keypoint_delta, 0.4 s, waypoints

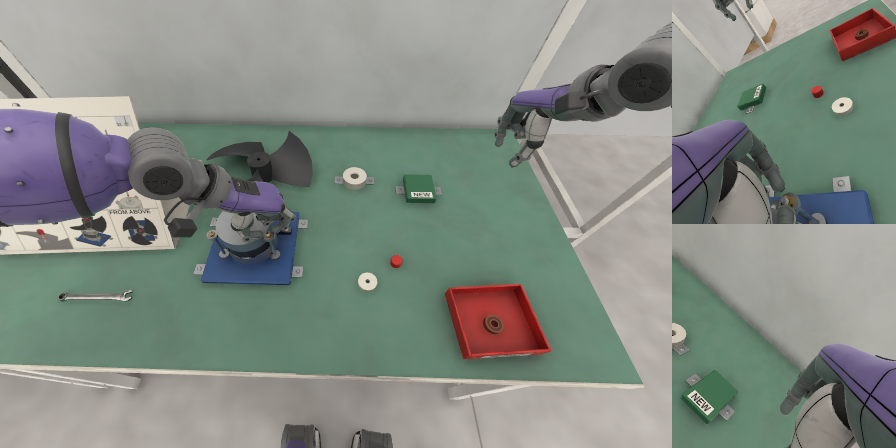R 304 337 396, 0 100 0, -15 0 99, 22, tips 15 21 124, 15 73 126, 7 43 74, -10 40 66. L -126 448 289, -4 100 -4, -90 -5 -43, 7, tips 17 -31 107, 18 -62 108, 6 -43 74, -10 -40 66. Base. Head 4 55. Camera 539, 0 82 57, 100 0 0

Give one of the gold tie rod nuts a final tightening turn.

R500500500t500500500i500499500m500501499r500500500 L491402516498500494503500502t500500500i500500500m500500500r500500500 B500500500
